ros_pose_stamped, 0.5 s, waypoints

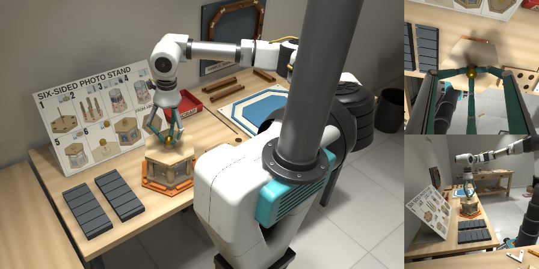R 538 -170 159, 0 0 -100, -38 -92 0, 21, tips 0 -17 198, 15 8 199, -15 8 199. Camera -220 324 937, 59 -49 -64, -62 -78 3
pose: {position: {x: 0.5380, y: -0.1700, z: 0.1591}, orientation: {x: -0.981, y: 0.195, z: 0.000, w: 0.001}}
gripper: {position: 0.0209}
thumb: {thumb_x: 0.0000, thumb_y: -0.0168, thumb_z: 0.1984}
index: {index_x: 0.0150, index_y: 0.0085, index_z: 0.1990}
middle: {middle_x: -0.0145, middle_y: 0.0078, middle_z: 0.1992}

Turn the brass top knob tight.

pose: {position: {x: 0.5378, y: -0.1697, z: 0.1609}, orientation: {x: -0.881, y: 0.474, z: 0.001, w: 0.001}}
gripper: {position: 0.0060}
thumb: {thumb_x: 0.0000, thumb_y: 0.0057, thumb_z: 0.1904}
index: {index_x: -0.0163, index_y: -0.0071, index_z: 0.1850}
middle: {middle_x: 0.0151, middle_y: -0.0105, middle_z: 0.1851}
